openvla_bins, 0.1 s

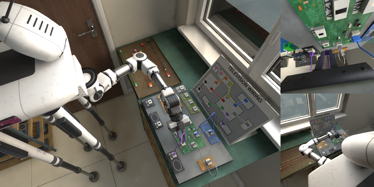R 230 245 912, 31 92 23, 93 -34 11, 14. Base. Camera 1006, -11 -54 -83

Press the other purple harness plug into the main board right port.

128 129 130 128 128 128 0 128 128 128
